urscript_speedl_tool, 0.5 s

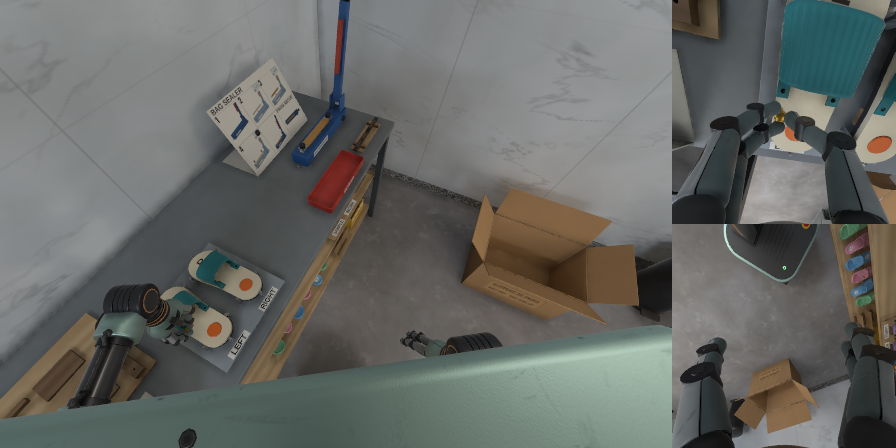R 222 722 74, -1 100 6, -63 -5 77, 126, tips 0 -75 146, 12 74 147, -12 74 147. L -401 779 166, 0 100 0, 32 0 95, 0, tips 0 9 145, 12 -11 147, -12 -6 146. Base. Camera 1679, 0 84 54, 100 0 0

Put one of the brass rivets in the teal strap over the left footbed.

speedl(in_tool([0.000, 0.000, 0.000, 0.00, 0.00, 0.00]), a=5) # right
rq_move(0) # right
set_thumb([0.000, 0.000, 0.000]) # right
set_index([0.000, 0.000, 0.000]) # right
set_middle([0.000, 0.000, 0.000]) # right
speedl(in_tool([0.032, 0.000, 0.025, -0.01, 0.02, 0.00]), a=5) # left
rq_move(255) # left
set_thumb([0.000, 0.000, 0.000]) # left
set_index([0.000, 0.000, 0.000]) # left
set_middle([0.000, 0.000, 0.000]) # left
set_base([0.000, 0.000, 0.000])
